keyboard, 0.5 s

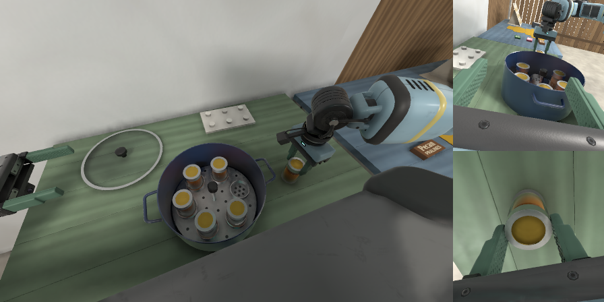R 219 419 283, 0 100 1, -38 0 93, 51. L -337 279 173, 93 0 35, 35 1 -93, 95. Base. Camera 503, 0 78 62, 100 0 0

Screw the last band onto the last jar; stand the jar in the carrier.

R> f1 w1 e59 x12
